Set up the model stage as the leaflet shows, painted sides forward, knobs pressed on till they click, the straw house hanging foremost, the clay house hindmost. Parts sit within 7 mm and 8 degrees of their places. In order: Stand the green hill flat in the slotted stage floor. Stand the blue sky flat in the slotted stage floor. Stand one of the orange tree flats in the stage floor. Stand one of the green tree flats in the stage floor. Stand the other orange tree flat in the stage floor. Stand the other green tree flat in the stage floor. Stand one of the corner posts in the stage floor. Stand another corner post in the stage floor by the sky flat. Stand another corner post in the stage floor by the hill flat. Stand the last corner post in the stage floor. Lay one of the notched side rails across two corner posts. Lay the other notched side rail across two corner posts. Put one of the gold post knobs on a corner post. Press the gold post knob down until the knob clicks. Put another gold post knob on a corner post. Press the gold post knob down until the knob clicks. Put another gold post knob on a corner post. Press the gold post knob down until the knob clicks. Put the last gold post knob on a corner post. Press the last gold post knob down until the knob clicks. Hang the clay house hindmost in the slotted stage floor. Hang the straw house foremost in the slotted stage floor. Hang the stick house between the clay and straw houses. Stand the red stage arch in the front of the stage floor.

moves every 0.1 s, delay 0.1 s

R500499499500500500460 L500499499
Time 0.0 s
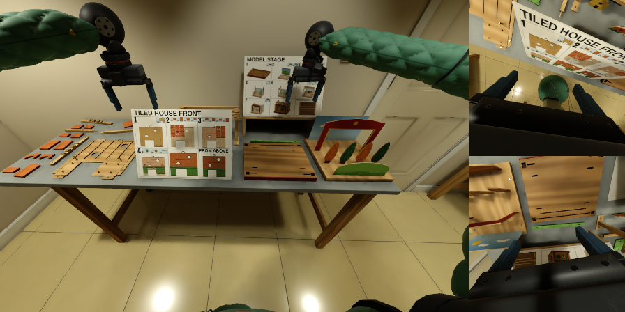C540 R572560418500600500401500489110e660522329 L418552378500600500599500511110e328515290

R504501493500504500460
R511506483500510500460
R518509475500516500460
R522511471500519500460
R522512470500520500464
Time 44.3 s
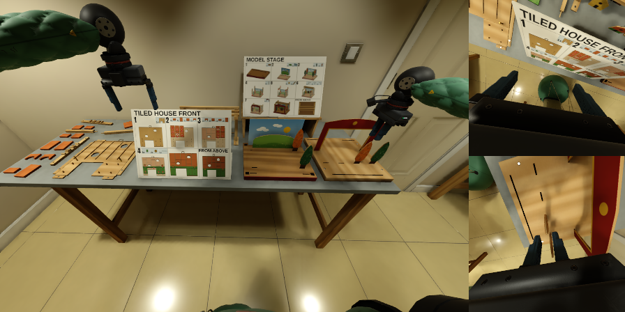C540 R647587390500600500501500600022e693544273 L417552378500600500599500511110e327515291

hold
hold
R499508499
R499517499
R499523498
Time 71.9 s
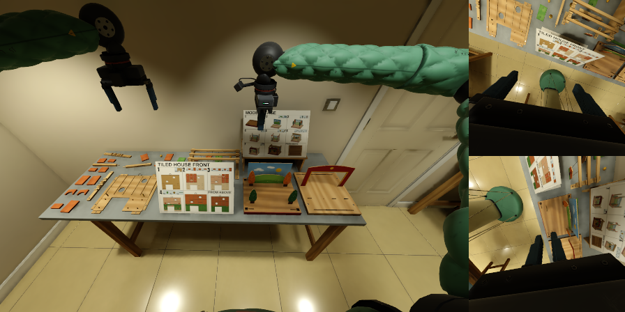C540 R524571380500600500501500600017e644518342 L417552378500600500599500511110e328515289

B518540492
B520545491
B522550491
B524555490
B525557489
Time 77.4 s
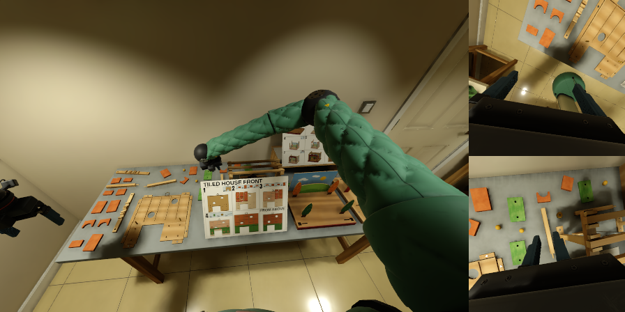C540 R475663415518590539596476513025e574548374 L340625308500600500594500533110e315558184

R511549521
R511545519e488534498
R509537516e487528498
R505520509
hold
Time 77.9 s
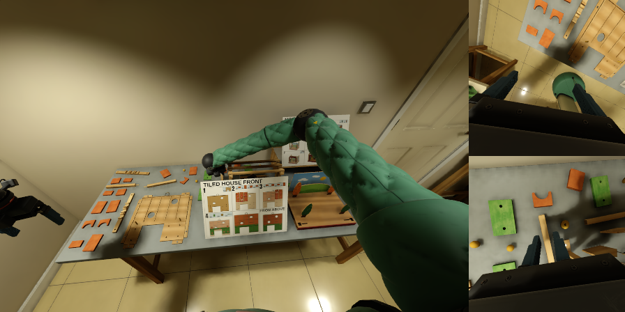C540 R479686425518590539596476513025e571563373 L340626308500600500594500533110e315558184

hold
hold
hold
hold
hold
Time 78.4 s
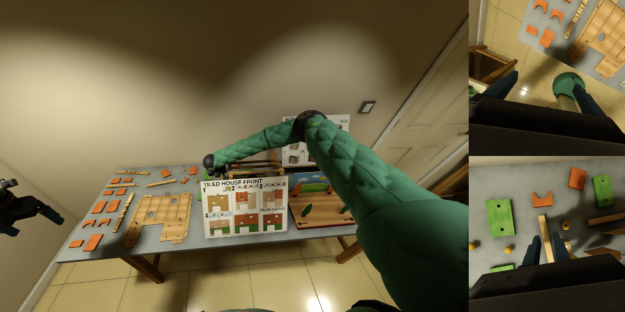C540 R479686425517590540596476513025e570565373 L340626308500600500594500533110e315558184

L502497499
hold
hold
hold
R500498501
R499498502501500500500 L501498499
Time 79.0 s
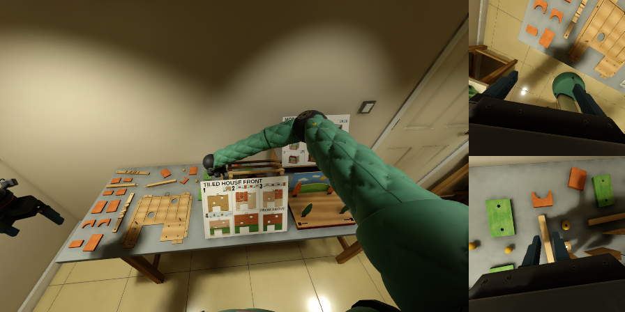C540 R479686425517590540596476513025e570565373 L340625308500600500594500533110e315558184

hold
hold
hold
R503508503
R504519506
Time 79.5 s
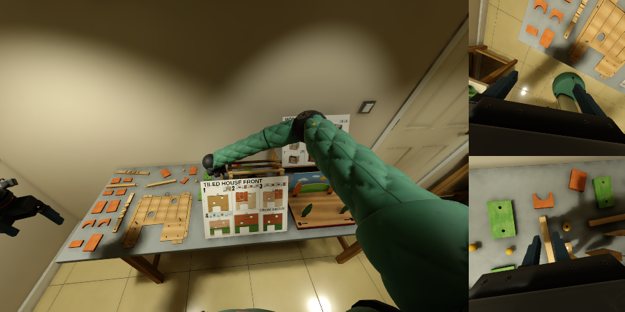C540 R479686426517590540596476513025e570565373 L340625308500600500594500533110e316558184

R504525505
R502523503
R501516501
R501510499
R501503499
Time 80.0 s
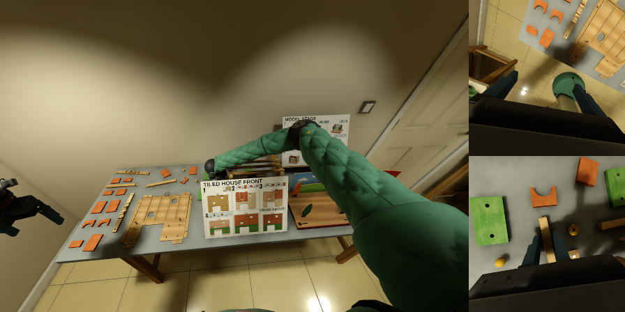C540 R480698428518590540596476513025e568573372 L340625308500600500594500533110e315558184

R501501498
hold
R501499499500500500475
hold
hold
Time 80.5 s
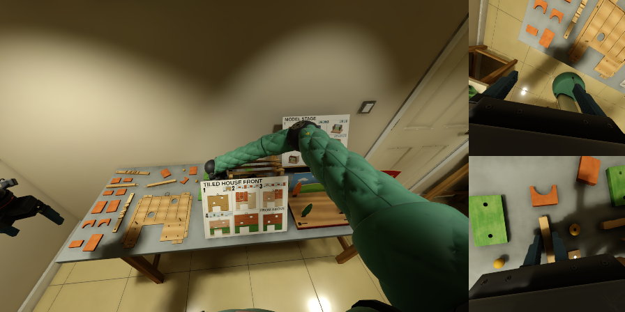C540 R480699428518590540596476513016e567574372 L340625308500600500594500533110e315558184

R501500499
R501498499
R500488499500499500500
R499474499500498500500e497485503
R494458499500495499500
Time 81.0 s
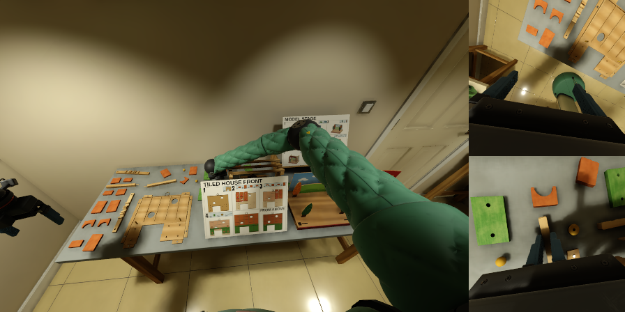C540 R479696428517590541596476514015e568573372 L340625308500600500594500533110e316558184

R489452498500492497500
R491465498
hold
R501499499500500500500
hold
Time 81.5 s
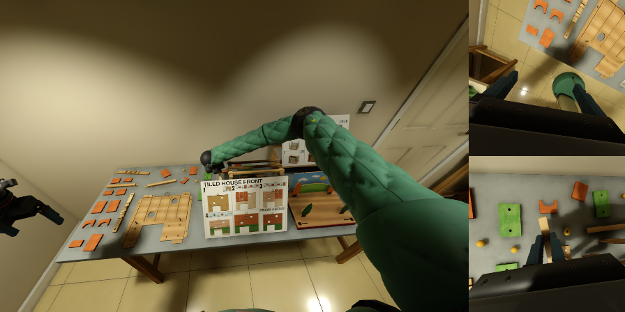C540 R476681428516589542594473521015e568562374 L340625308500600500594500533110e316558184

R501495499500499500500
R495476499501495498500
R488455498501491497500e491471502
R483442498501489496500
R483442497501488495500
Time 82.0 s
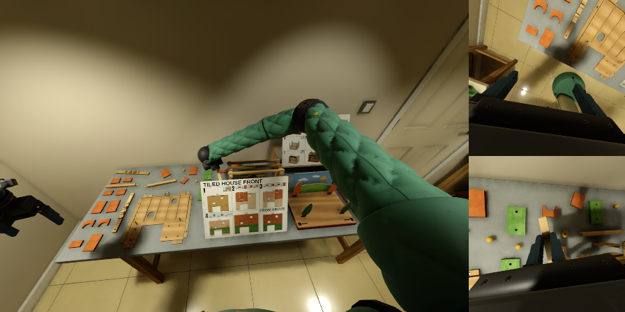C540 R472670427515588544591470528015e568555373 L340625308500600500594500533110e315558183

R483442498501488495500
R485444499501489495500e488468499
R484442499501489495500e486466498
R486443498501489495500e487467497
R493442496502487494500e496465495
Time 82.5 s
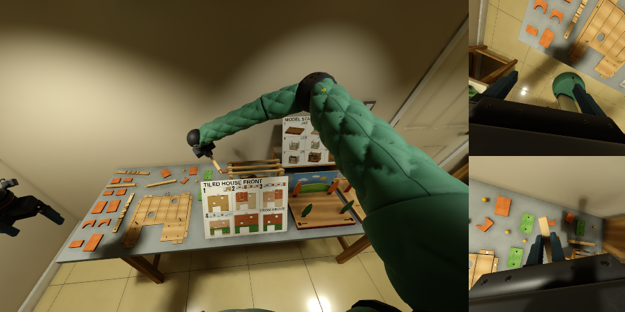C540 R463642427513586549580462545015e566535373 L340625308500600500594500533110e316558184

R504444493502485493500e505464494
R524456490502485493500e521468493
R542472487502486493500e533474492
R554487486502487493500e541481491
R557495486501489494500e541487491
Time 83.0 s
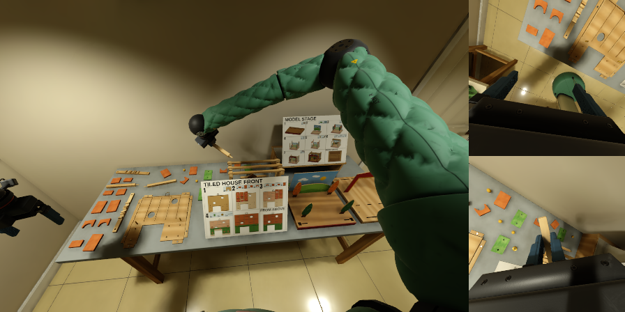C540 R473620423510582556561451562015e576516370 L341625308500600500594500533110e316558184

R558498486501490494500e541491490
R555499485502490494500e541490488
R556499485502489493500e550502487
R556498485502490493500e556512486
R557499485502490493500e560521484
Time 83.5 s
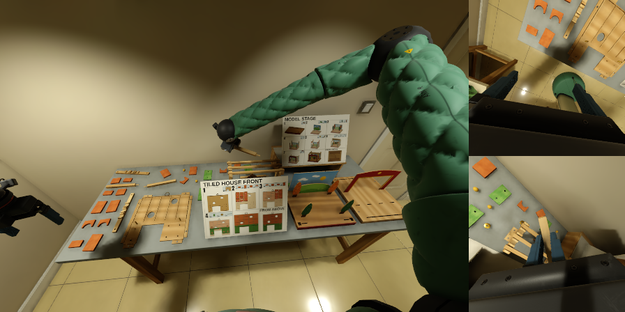C540 R502620416508580560542443570015e601509363 L340625308500600500594500533110e315558184

R557499485502490493500e559519480
R558499485502490493500e561524476
R558498485502490493500e559524472
R557499485502490493500e559525468
R556498486502490493500e555522464
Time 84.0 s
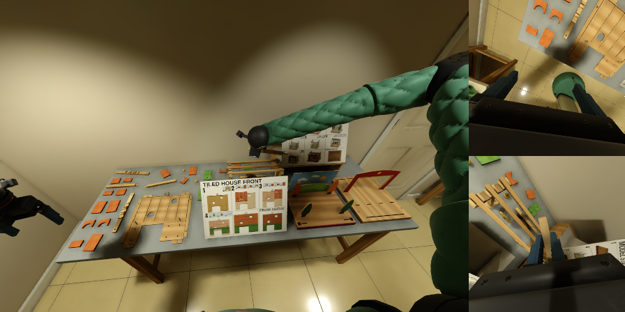C540 R530619409506576564522436574015e634520351 L340625308500600500594500533110e315558184

R557499485503491493500e556526459
R556498485503491493500e554525455
R556499486503491493500e552527451
R557499486502490492500e549524447
R558499485502490492500e547522442
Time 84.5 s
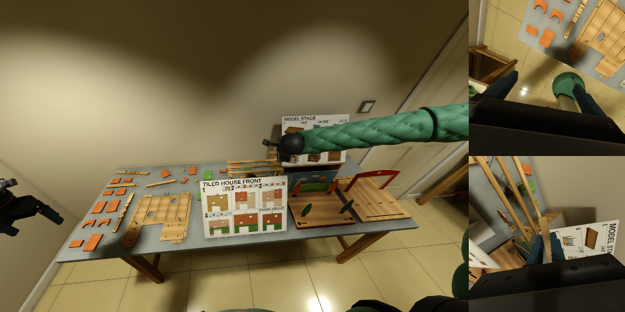C540 R558619403504573569500431573015e664532328 L339625309500600500594500533110e314558185

R557498485503491492500e542525440
R557499485503491492500e538521438
R558499485503491492500e533518436
R557498486503491493500e529520434
R556499486503491492500
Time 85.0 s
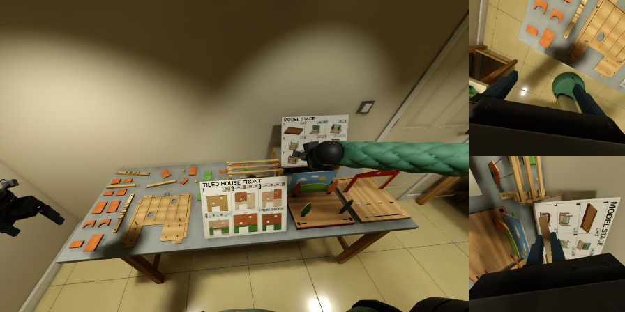C540 R587619397502569573478429567015e686543295 L339625309500600500594500533110e314558185

R557498486503491492500
R556498485503492492500
R551499486503493493500
R542499489503494494500
R525499494502496496500
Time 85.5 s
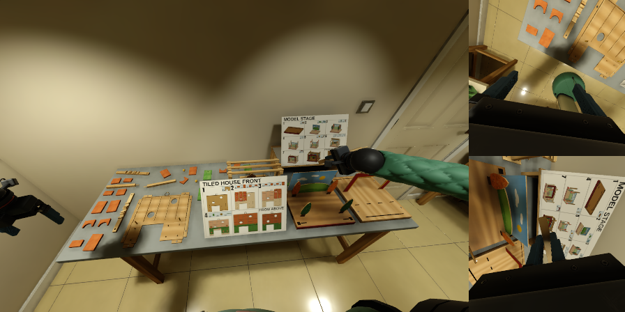C540 R614619391500565576460430559015e697552261 L339625309500600500594500533110e313558186

hold
R500499500
hold
hold
hold
